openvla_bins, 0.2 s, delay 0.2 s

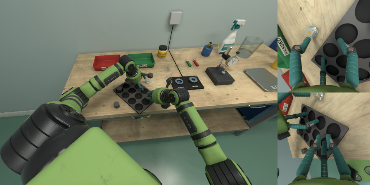R 62 20 669, -42 2 91, 91 5 42, 18. L 10 -59 761, 30 36 89, 28 85 -44, 81. Camera 1467, 0 -65 -76

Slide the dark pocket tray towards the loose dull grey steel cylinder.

127 133 134 128 128 128 44 128 123 122 128 129 127 230
